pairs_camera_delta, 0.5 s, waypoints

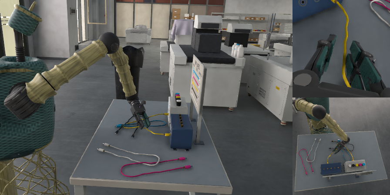R -10 174 1655, 39 80 -45, -85 13 -51, 32. Base. Camera 726, 3 -95 -30

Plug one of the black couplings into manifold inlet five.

position x=-50 y=-10 z=-32 rotation rx=-4.1 ry=+26.2 rz=+7.8 | base forward=+0 left=+0 turn_left=+0.0
